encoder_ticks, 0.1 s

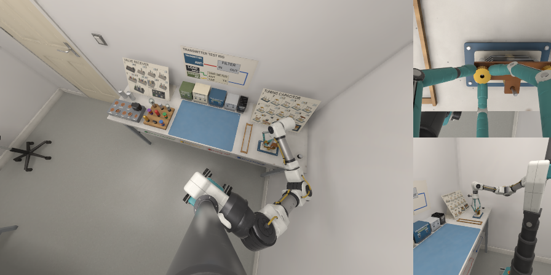R joints 56 28 -61 97 61 -104 156, 592 -119 82, -1 0 -100, -15 -99 1, 19, tips 0 -16 198, 13 9 199, -13 9 199. Torso joints 456. Base. Camera 25 26 1103, 28 22 -93, 61 -79 -1
2688,2366,1356,3148,2743,866,3826,19,0,-16,198,13,9,199,-13,9,199,456,0,0,2048

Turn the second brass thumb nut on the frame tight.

2691,2369,1353,3149,2747,868,3797,19,0,-17,198,14,9,199,-14,9,199,456,0,0,2048
